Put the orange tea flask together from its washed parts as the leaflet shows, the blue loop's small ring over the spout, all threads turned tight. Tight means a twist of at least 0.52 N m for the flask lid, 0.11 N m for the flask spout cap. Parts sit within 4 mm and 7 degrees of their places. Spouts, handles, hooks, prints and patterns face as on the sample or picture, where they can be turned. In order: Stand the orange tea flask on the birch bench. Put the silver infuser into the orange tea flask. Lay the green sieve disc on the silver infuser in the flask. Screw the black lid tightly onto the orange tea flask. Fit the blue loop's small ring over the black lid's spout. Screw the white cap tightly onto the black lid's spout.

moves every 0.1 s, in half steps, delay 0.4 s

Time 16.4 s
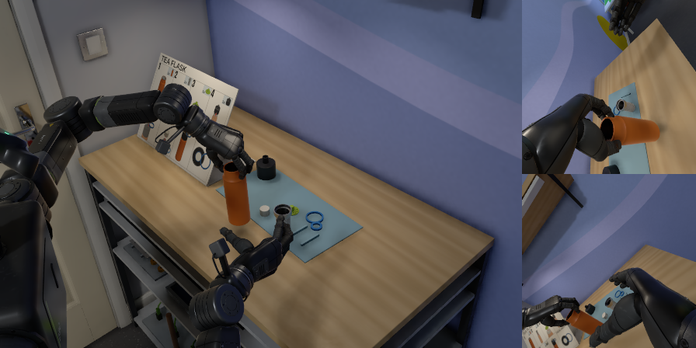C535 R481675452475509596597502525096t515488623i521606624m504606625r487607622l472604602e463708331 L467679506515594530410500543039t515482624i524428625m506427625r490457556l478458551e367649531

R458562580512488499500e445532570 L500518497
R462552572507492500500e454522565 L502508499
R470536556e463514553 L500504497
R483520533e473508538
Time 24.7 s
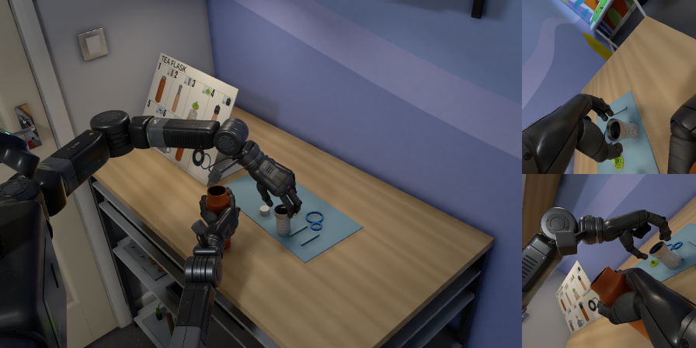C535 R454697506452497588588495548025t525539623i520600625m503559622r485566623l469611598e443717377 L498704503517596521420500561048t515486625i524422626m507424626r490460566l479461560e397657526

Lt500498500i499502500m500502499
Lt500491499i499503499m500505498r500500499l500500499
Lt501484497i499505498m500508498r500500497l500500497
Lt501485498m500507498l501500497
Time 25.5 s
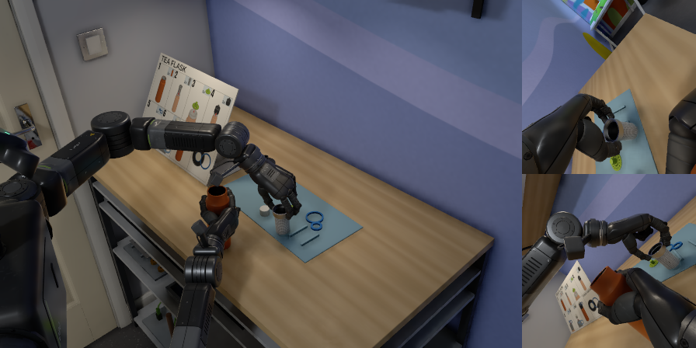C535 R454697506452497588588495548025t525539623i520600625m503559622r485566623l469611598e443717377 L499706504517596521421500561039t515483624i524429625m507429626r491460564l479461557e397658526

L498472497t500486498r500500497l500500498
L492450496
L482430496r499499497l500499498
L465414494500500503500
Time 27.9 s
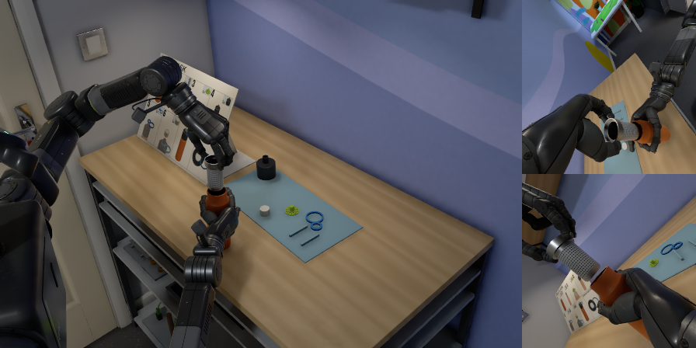C535 R454697506452497588588495548025t525539623i520600625m503559622r485566623l469611598e443717376 L461663499511598518420498561039t515483624i524429625m507429626r490457556l478458551e372645531

L502504493
L501506494
L499506496
L498508497
L499508498
L499508498
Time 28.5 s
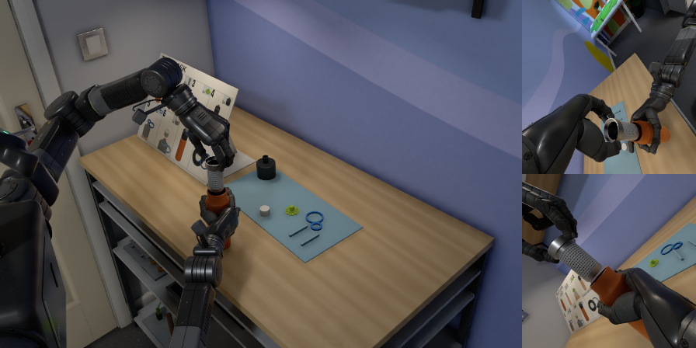C535 R454697506452497588588495548025t525539623i520600625m503559622r485566623l469611598e443717376 L462664499511598518421498561039t515483624i524429625m507429626r490457556l478458551e373646531

hold
hold
L500498497
hold
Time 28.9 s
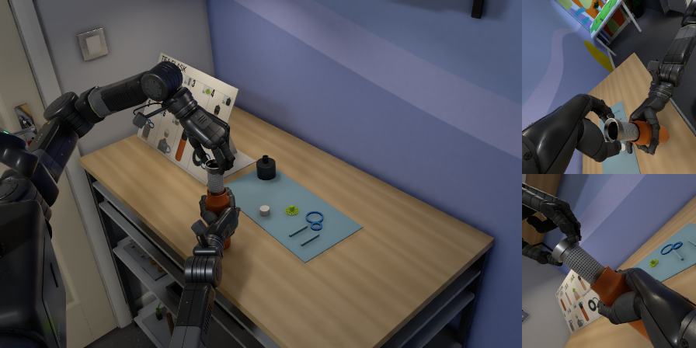C535 R454697506452497588588495548025t525539623i520600625m503559622r485566623l469611598e443717376 L462666499511598518420498561039t515483624i524429625m507429626r490457556l478458551e372646531

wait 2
L498514497
L496528495
L495542496
L496542495
L498544497
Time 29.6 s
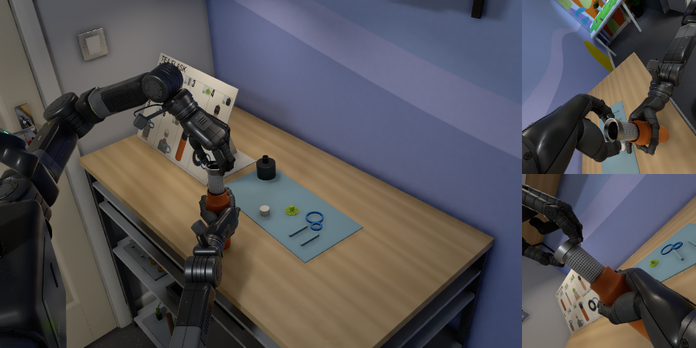C535 R454697506452497588588495548025t525539623i520600625m503559622r485566623l469611598e443717376 L462667499511598518420498561039t515483624i524429625m507429626r490457556l478458551e372647531

L498540497
L498532497
L499520496
hold
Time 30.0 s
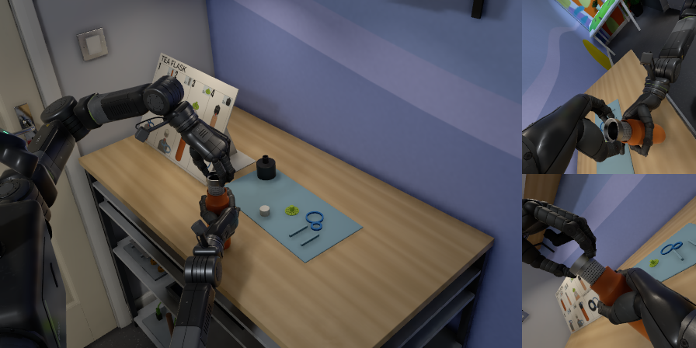C535 R454697506452497588588495548025t525539623i520600625m503559622r485566623l469611598e443717376 L461676498511598518420498561039t515483624i524429625m507429626r490457556l478458551e369649531

hold
Lt502487498m499508497
hold
hold
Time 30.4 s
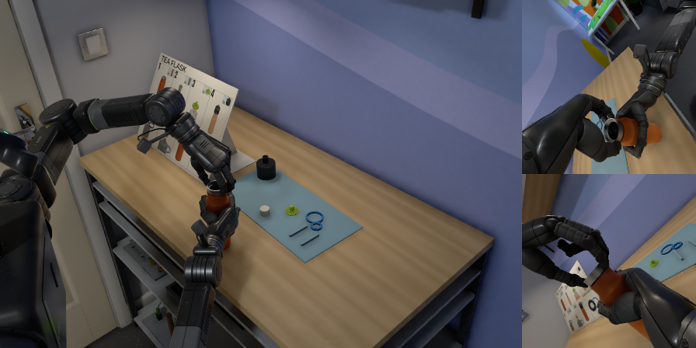C535 R454697506452497588588495548025t525539623i520600625m503559622r485566623l469611598e443717376 L461681498511598518420498561039t515483624i524429625m507429626r490457556l478458551e367651531

L499498498500502500500t500493499i500503499m500504499
Lt499500500i501500500m501500500
L499498498500502500500t499501500i500499500m501498500
L500494497t499501500i500498500m500498500
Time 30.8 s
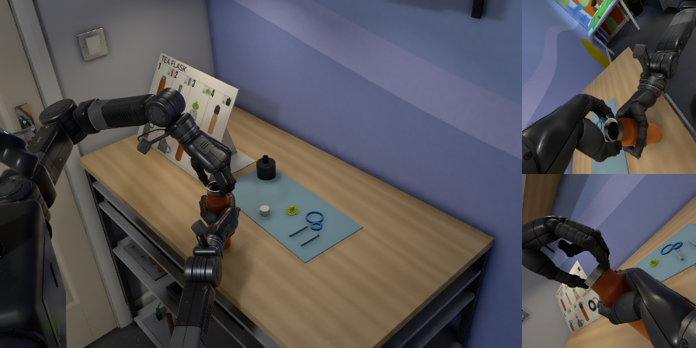C535 R454697506452497588588495548025t525539623i520600625m503559622r485566623l469611598e443717376 L461681498511598518420498561039t516483624i524429625m506430626r490457556l478458551e367651531

L500486497t500501500i499497500m500498500
L499474496t500502500i500497500m500497500
L498460497t500507500i500491500m500489500r500502504l500500502
L499450498t500509500i500488500m500487500r500501503l500501503
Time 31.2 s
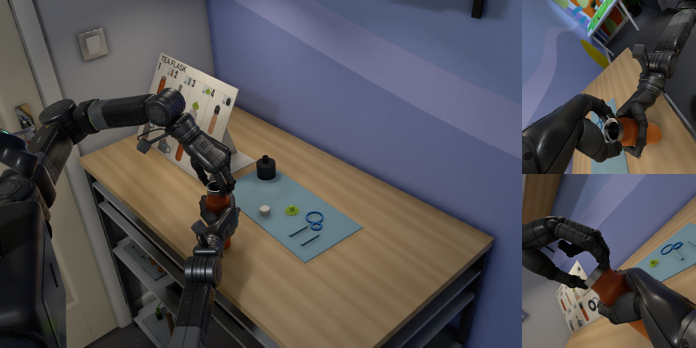C535 R454697506452497588588495548025t525539623i520600625m503559622r485566623l469611598e443717376 L461681498511598518421498562043t515485624i524428625m507428626r490457556l478458551e367651531

L500454497t500505500m500490499r500502507l501502506e508484501
L500464497r500501504
L500480497i500499500r500500504l500500503
Lr500500502l500500502
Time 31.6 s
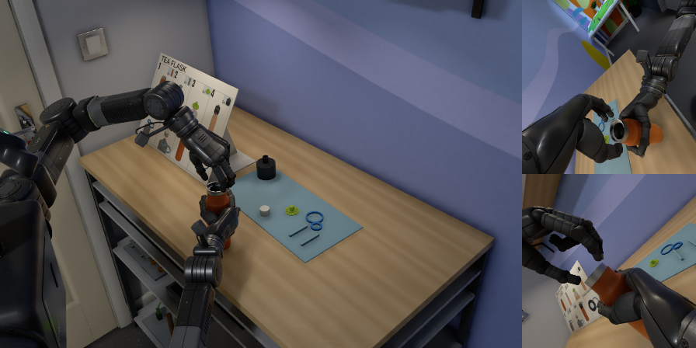C535 R454697506452497588588495548025t525539623i520600625m503559622r485566623l469611598e443717376 L460675498511598518421498562058t515491625i524419625m507418626r490458558l478459553e369649531

Lr500500502
Ll500500502
Lr500501501l500500501
Lr500501501
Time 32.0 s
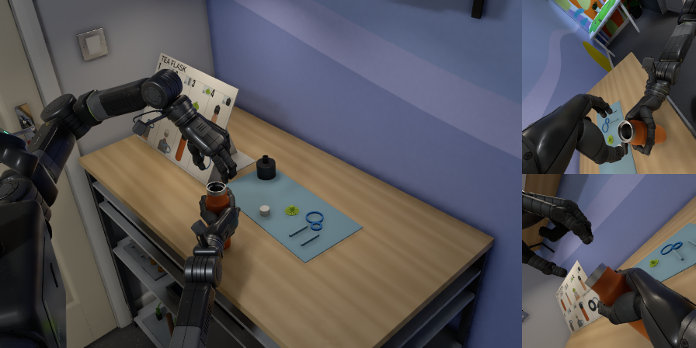C535 R454697506452497588588495548025t525539623i520600625m503559622r485566623l469611598e443717376 L461670498511598518421498562064t515493624i524414625m507414625r490459564l479460558e370647531

Lr500501501l501501501
L500500497
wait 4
Lt500502500i499497500m499506499
Lt500508501i497490501m498521490
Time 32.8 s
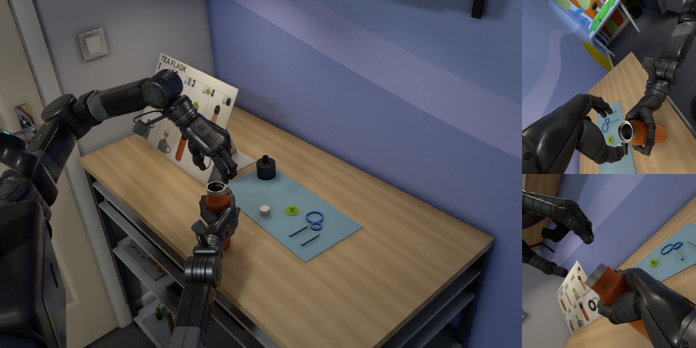C535 R454697506452497588588495548025t525539623i520600625m503559622r485566623l469611598e443717376 L461670498511598518421498562064t515493624i524414625m507414625r490460566l479461560e370647531

Lt500514500i494485500m499539469
Lt500516498i494485498m500534460
Lt500511498i494491498m502519463
Lm501505479
hold
Lm500500497
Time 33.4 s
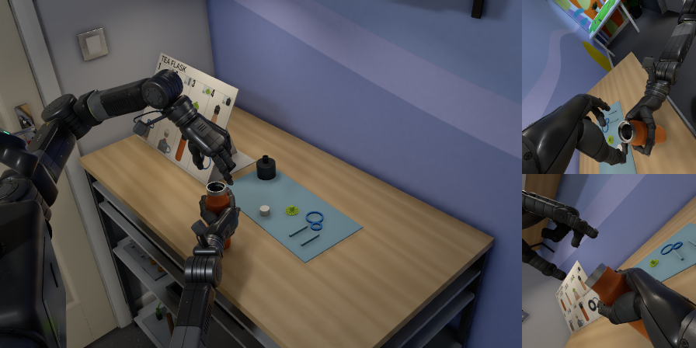C535 R454697506452497588588495548025t525539622i520600625m503559622r485566623l469611598e443717376 L461670498511598518421498562066t515506625i518399625m505451596r490460566l479461560e370647531

R500498497502500499500 L502500499t500498501i500503501
R496498495502500496500 L515508506500494500500t500492501i500508501
R492500493504500495500 L532522516502486499500t500488501i500512501
R491500494504500492500 L556538528503476498500t500487501i500510500
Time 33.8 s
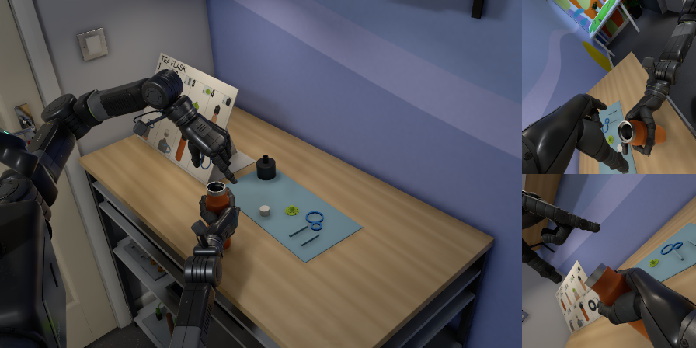C535 R454697506452497588588495548025t525539622i520600625m503559622r485566623l469611598e443717376 L461670498511598518421498562071t515512623i515396624m506456575r490460566l479461560e370647531

R492502493506500491500 L573552537503470498500
L584560544503466498500i500506499
L585562546505464496500t500497498i500510499e555506493
R499498498 L586560547506462495500t500492499i500511500
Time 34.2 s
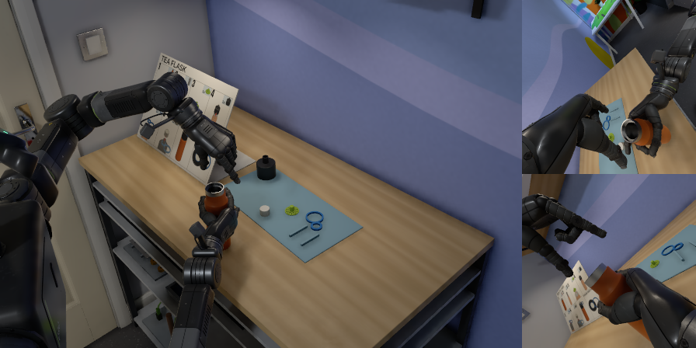C535 R452697505452497588587491548025t525539623i520600625m503559622r485566623l469611598e442718376 L467675501510598519416498555053t515501626i515409626m506456575r490460566l479461560e373648531

L588560546506462495500t500490500i500512500
L585564546505464496500t500489500i500505500
L584568544505466496500t500489500i500505500
L577574542505468496500t500502500i500502500
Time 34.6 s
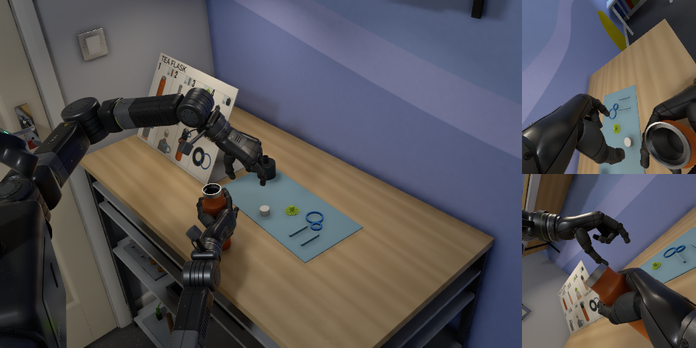C535 R452697505452497588587488548025t525539622i520600625m503559622r485566623l469611598e442718376 L483687511506597524406498533041t515493624i515419625m506456575r490460566l479461560e385650529

L567576535505472496500t500498499i500508499m500500499r500500499l500500499e562524476
L541568521505482496500t500499500i500502500m500500499r499500500l500499500
L516554508t500495500m500501500
L500530500t500499500m500500501r500500501
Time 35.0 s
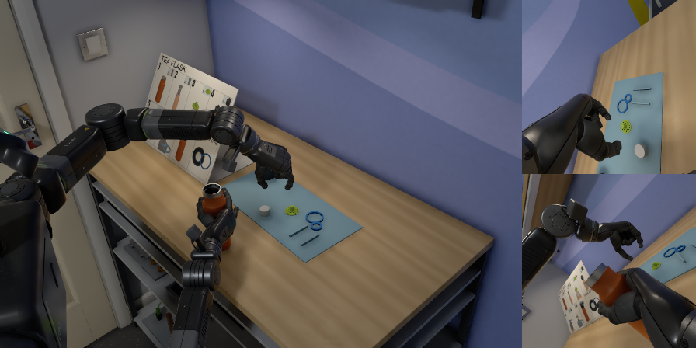C535 R452697505452497588587488548025t525539622i520600625m503559622r485566623l469611598e441718376 L500701520501596527400499510026t515482625i515426625m506456575r490460566l479461560e399654525

Lt500494499i500506499m500500499r500500499l500500499
Lt500498500i500499500m500499500r501500500l500501500
Lt500495499i500504499
Lt500500501i500497500m500500501r500500501
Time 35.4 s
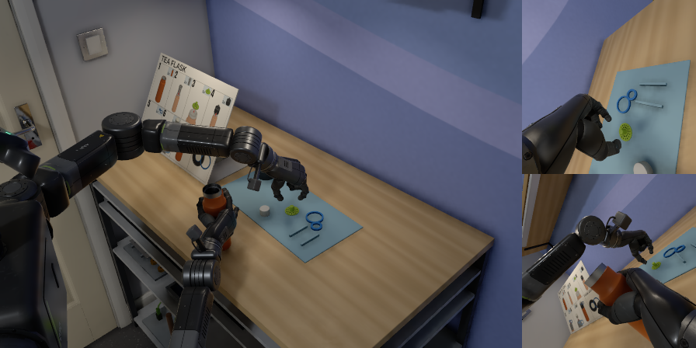C535 R452697505452497588587488548025t525539622i520600625m503559622r485566623l469611598e441718376 L505713523500596529400500502023t515481624i515429625m506457574r490460566l479460560e404658523

hold
hold
Lt500501500
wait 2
L498496497
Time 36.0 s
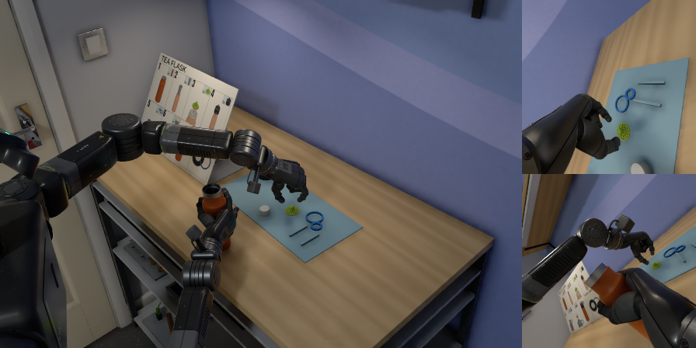C535 R452697505452497588587488548025t525539622i520600625m503559622r485566623l469611598e441718376 L505713523501596529400500502021t515478625i515429625m506456574r490460566l479461560e404658523

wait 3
L500502500t500494500i500503501
L498506501
L500514503i500504500
L498520504t500495500i500506500
L498522504t500495500i500506500
L498520504i500505500
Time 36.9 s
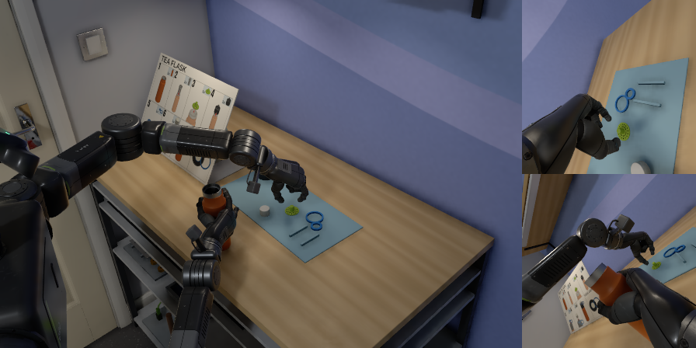C535 R452697505452497588587488548025t525539622i520600625m503559622r485566623l469611598e441718376 L505713524501596529400500502018t515476625i515430626m506457574r490460566l479461560e404658523

L500516503t500496500i500507500
L500514500t499495500i500506500
Li501506500
Lt500495500i501507500
